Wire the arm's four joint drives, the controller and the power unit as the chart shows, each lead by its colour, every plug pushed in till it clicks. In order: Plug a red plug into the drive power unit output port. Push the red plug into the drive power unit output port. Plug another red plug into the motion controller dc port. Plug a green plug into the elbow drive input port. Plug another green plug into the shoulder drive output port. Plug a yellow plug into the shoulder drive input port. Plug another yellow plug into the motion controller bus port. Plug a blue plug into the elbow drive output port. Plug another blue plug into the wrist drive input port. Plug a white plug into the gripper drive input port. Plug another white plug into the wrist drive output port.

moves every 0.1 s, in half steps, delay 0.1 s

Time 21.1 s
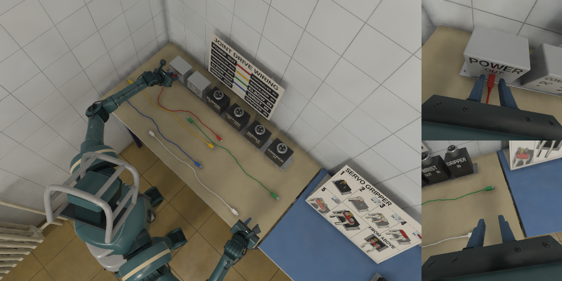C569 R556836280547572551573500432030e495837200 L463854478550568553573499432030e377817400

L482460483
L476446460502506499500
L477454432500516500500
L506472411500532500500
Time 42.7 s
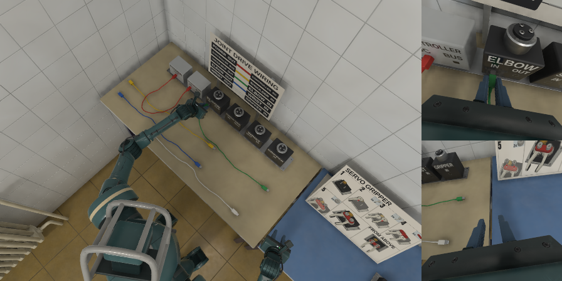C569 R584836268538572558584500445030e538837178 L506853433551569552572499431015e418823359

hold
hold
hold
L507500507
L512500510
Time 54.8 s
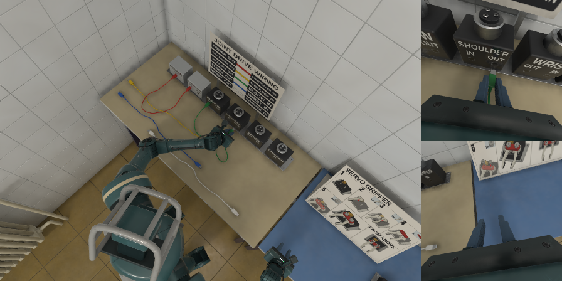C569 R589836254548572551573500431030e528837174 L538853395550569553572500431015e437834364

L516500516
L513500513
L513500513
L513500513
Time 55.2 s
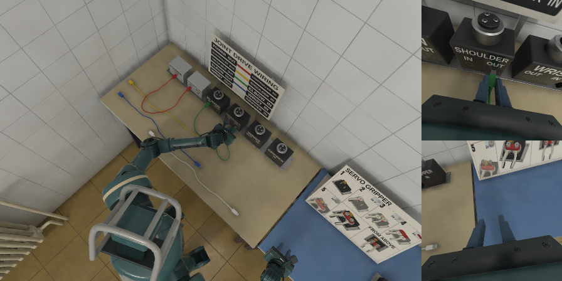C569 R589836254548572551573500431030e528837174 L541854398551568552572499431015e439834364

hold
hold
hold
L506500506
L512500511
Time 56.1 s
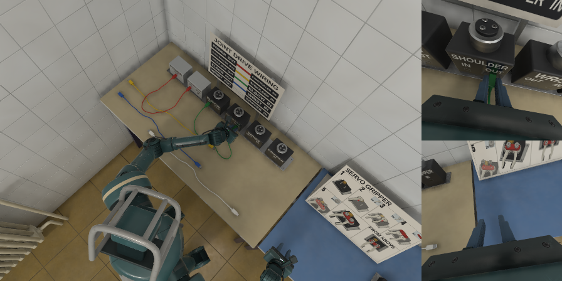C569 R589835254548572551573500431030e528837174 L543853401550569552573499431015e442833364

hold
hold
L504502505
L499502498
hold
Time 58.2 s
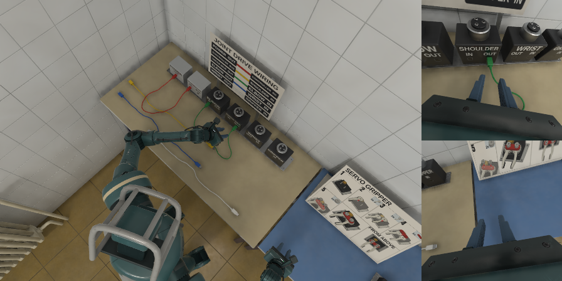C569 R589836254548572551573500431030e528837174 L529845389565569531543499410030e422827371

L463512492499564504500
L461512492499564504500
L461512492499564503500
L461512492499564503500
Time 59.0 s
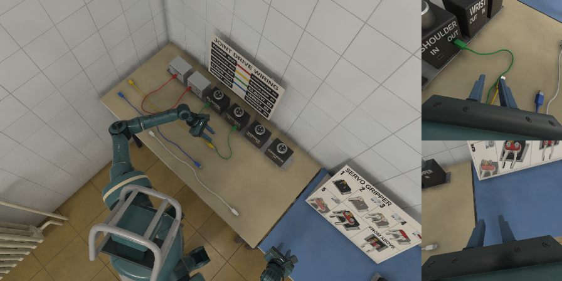C569 R589836254548572551573500431030e528837174 L512850386562572469455500411030e407813376

L470508493500544500500
L480506496500530500500
L489504498501516502500
hold
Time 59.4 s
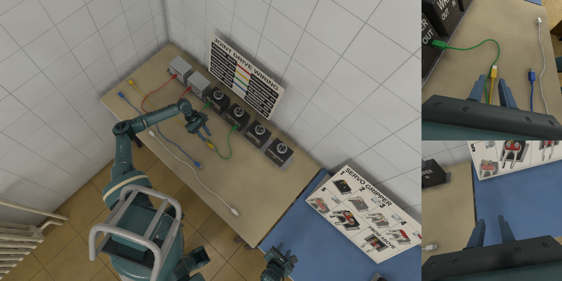C569 R589836254548572551573500431030e528837174 L507851385551572453432500427030e411814377

hold
hold
hold
L505514490500496500500
L511528477500492500500
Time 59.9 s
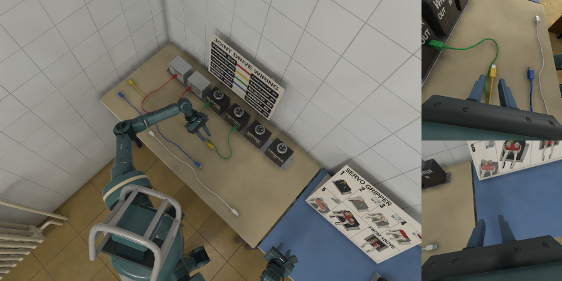C569 R589836254548572551573500431030e528837174 L507851385550572453431500427030e412814377

L517538471
L521536476500496500500
L519530481
L513520487
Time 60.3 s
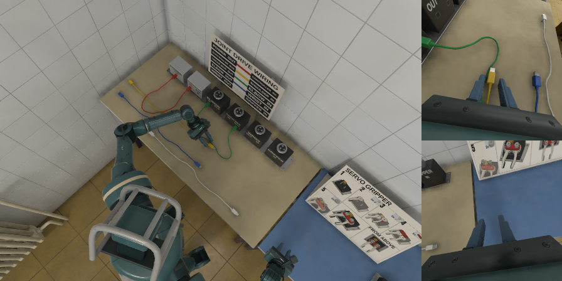C569 R589836254548572551573500431030e528837174 L511859379552572454434500425030e412818375

L506510494
hold
hold
L500500500502500499470
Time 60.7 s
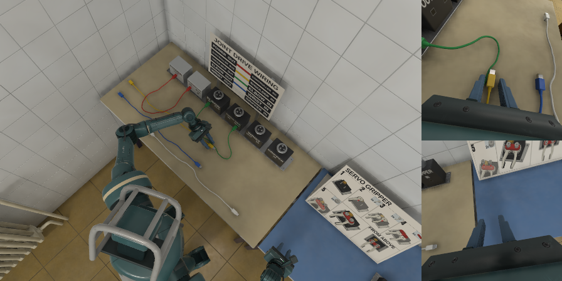C569 R589836254548572551573500431030e528837174 L512861378552572455434500425030e413819375

hold
hold
hold
hold
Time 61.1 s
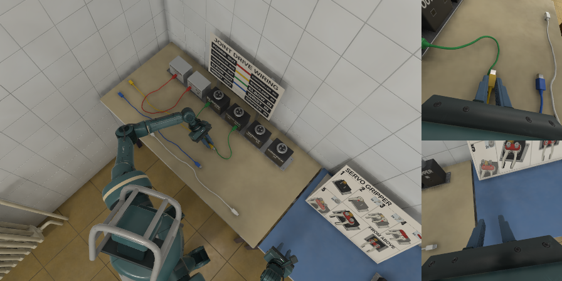C569 R589836254548572551573500431030e528837174 L512861378552573455434501425015e413819375

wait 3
L484478516
L470456529498498501500
L470436536500486500500
L484434533500474500500
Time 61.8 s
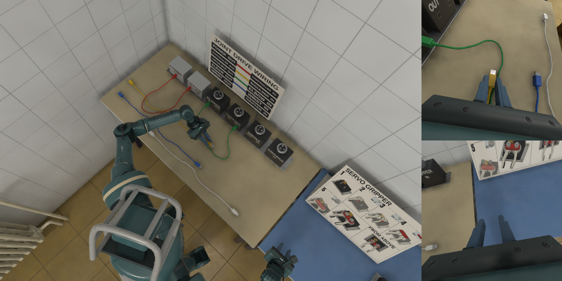C569 R589836254548572551573500431030e528837174 L509856381552573455435500424015e411817376

L503450528500458500500
L517476524500448500500
L524494519500442500500
L524498519501440497500
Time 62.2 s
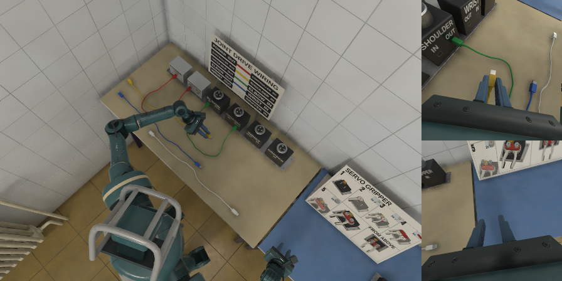C569 R589836254548572551573500431030e528837174 L508847387562573471458500409015e403810377

L524500519501440497500
L524500519500440500500
L523500517500440500500
L520502516500440500500
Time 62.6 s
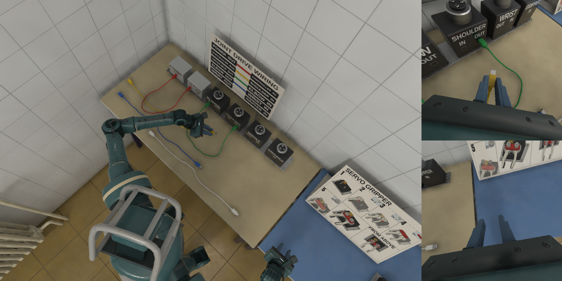C569 R589836254548572551573500431030e528837174 L513847391569573500500500400015e401808377

L519500519499440498500
L520502521500438500500
L520504523502438499500
L524506526502440499500
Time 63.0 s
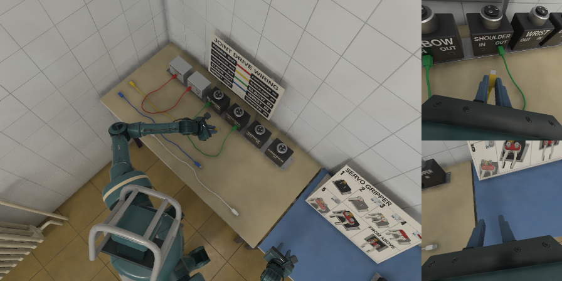C569 R589836254548572551573500431030e528837174 L517847395563573528541500409015e408816375

L533516535500450500500
L543524540500464500500
L540526537500480500500
L531520527
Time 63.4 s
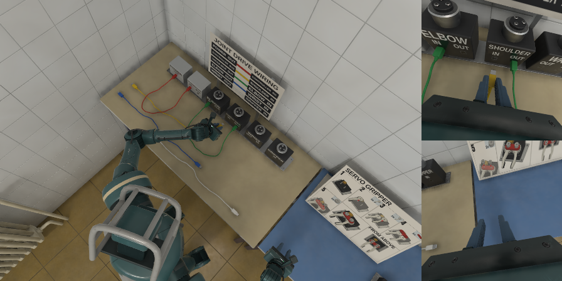C569 R589836254548572551573500431030e528837174 L524850402549573548571500429015e424826372

L516510516
L506504506
hold
hold
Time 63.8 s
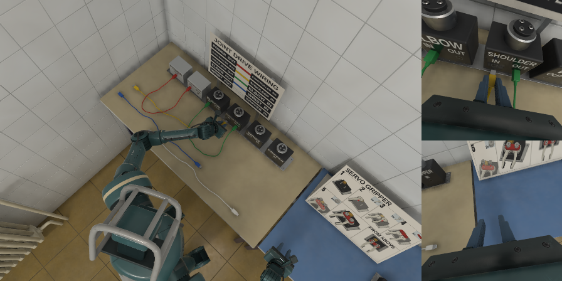C569 R589836254548572551573500431030e528837174 L528853406547573550573500432015e429828371

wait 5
L501500502
L504500505
L510500509499502498500
L512500511
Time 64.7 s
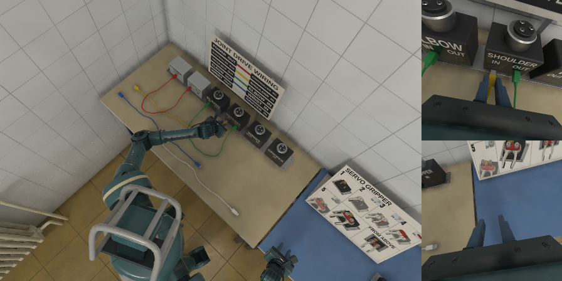C569 R589836254548572551573500431030e528837174 L529853406547573550573500431015e429828371

L511500513500500500500
L513500513
hold
hold
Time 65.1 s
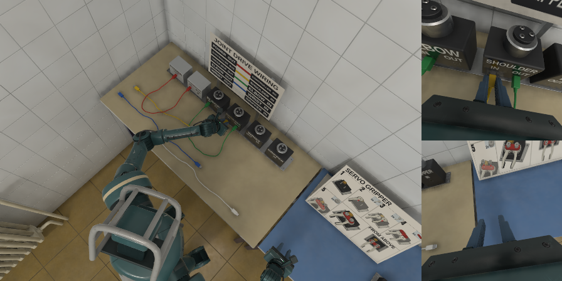C569 R589836254548572551573500431030e528837174 L531853409548573549572499431015e432827371

hold
L506500506
L510500511
L513500514
L514500516
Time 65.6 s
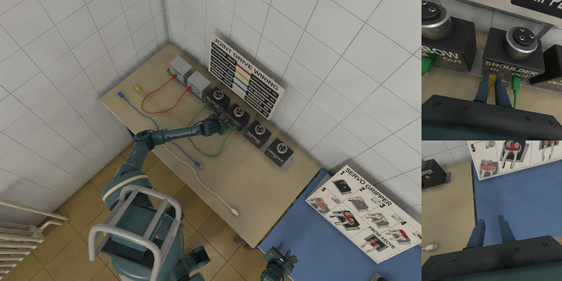C569 R589835254548572551573500431030e528837174 L532853409547573549573499431015e433827371

hold
hold
hold
L503500503
L497500499
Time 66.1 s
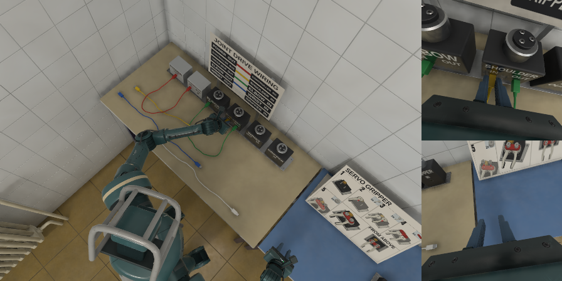C569 R589835254548572551573500431030e528837174 L533853410547573549572499431015e434827371

hold
hold
L499500498
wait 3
L497500499500500500515
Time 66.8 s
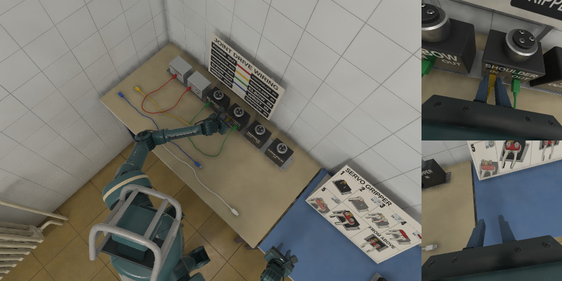C569 R589836254548572551573500431030e528837174 L533853410548572550573499431015e433827371

hold
hold
L500500500
L493486492
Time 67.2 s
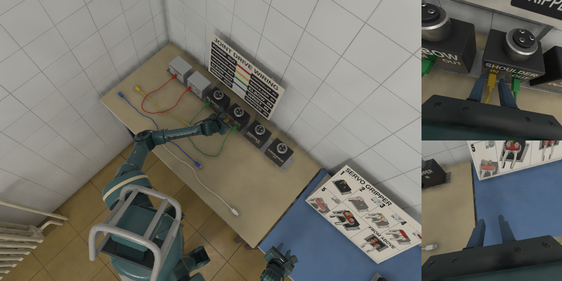C569 R589836254548572551573500431030e528837174 L532853410548572550573499431030e433827371

L482460479
L457446473500496500500
L427454472500486500500
L401472494500472500500e427482510
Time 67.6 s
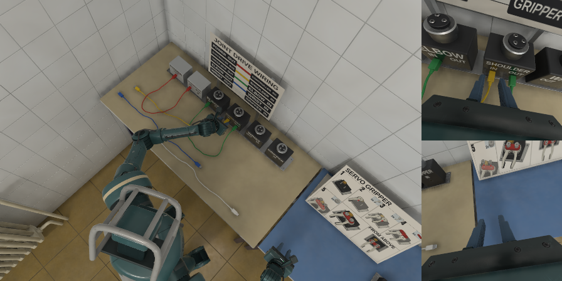C569 R589836254548572551573500431030e528837174 L528846406547572550573499432030e429826372

L388490530502460499500e427478508
L384502557502452499500e432478505
L381508566502448499500e437478501
L381506566502446499500e443476501
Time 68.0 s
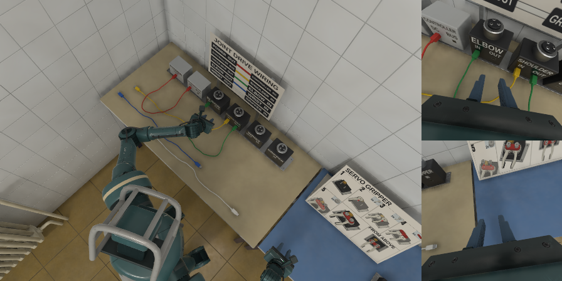C569 R589836254548572551573500431030e528837174 L506843410533572561588499452030e415822373

L381504565502448499500
L381504565503448501500
L381504565503448501500
L382506562503446501500
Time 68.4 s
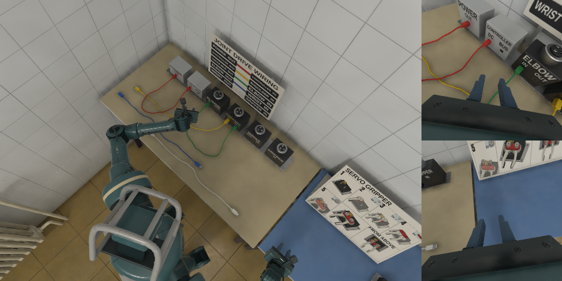C569 R589836254548572551573500431030e528837174 L481844424509571570599499488030e403816373

L381506560503446501500
L380504558503448501500
L382504558503448503500e479478501
L382506558503448503500
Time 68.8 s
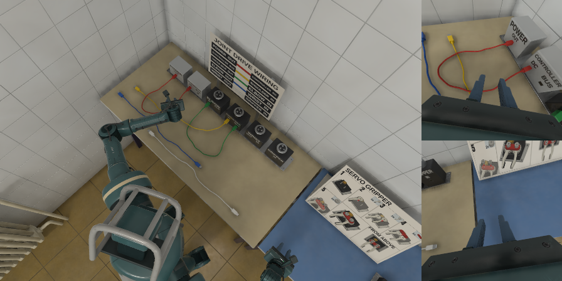C569 R589836254548572551573500431030e528837174 L457845437482570569597499526030e396812373

L382508556503448501500
L387512552503450501500
L396518549503454501500
L414520540501462502500
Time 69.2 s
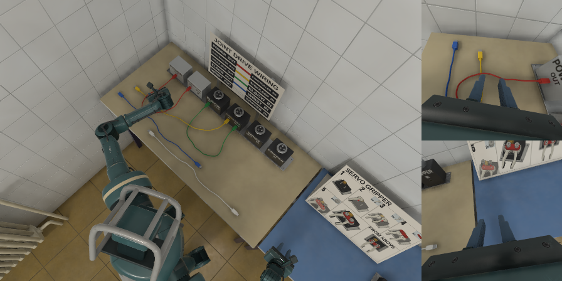C569 R589836254548572551573500431030e528837174 L432847449457569559580499560030e394810373

L438518528501472502500
L465510516501484502500
L487504506
hold
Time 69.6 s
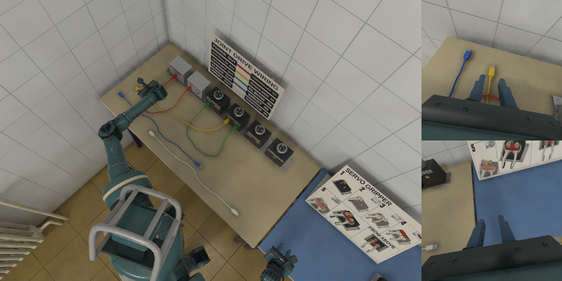C569 R589836254548572551573500431030e528837174 L418851455445568548565500576030e397812373

L500500500
hold
hold
hold
L493518509
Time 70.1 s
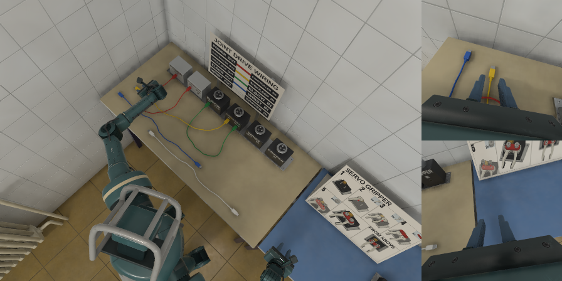C569 R589836254548572551573500431030e528837174 L418851455444568548565500576030e397812373

L483536519500502500500
L477546525500504500500
L475544526
L477536520
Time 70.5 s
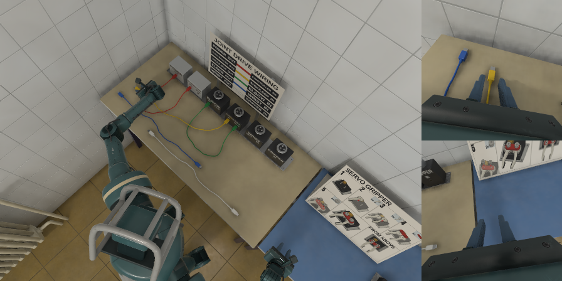C569 R589836254548572551573500431030e528837174 L414858459445568549566500575030e398814373

L484526514
L492512507
hold
hold
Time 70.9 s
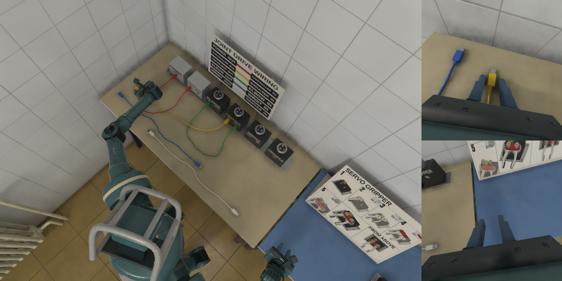C569 R589836254548572551573500431030e528837174 L411862462445568549566500575030e400815373

L500500500500502500470
hold
L500500500500500500500
hold
hold
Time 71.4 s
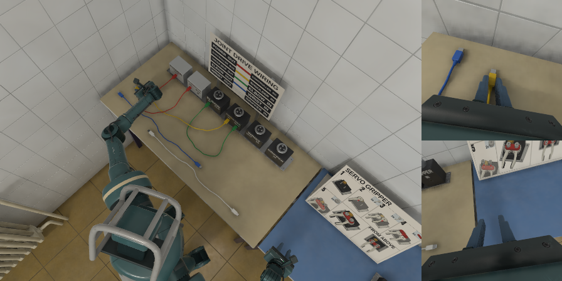C569 R589836254548572551573500431030e528837174 L411862462446568549567500574016e400815373

hold
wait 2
L518476485
L536452470500502500500e482478504
L553432465500514500500
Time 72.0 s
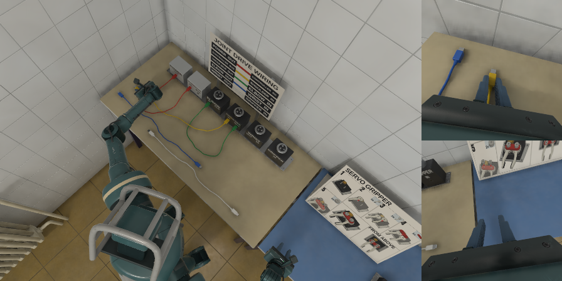C569 R589836254548572551573500431030e528837174 L412861461446568549567500574015e399815373

L563432468500528500500
L571454473500544500500
L577480478498556501500
L580498481498562501500
